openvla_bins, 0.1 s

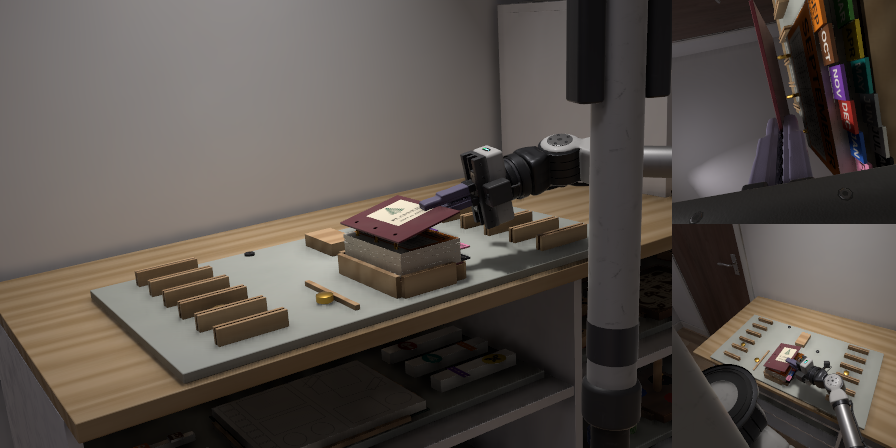R 138 -23 1230, -92 34 -21, 25 90 35, 2. Base. Camera 418, -8 -96 -26

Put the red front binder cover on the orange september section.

129 131 128 128 128 128 0 128 128 128
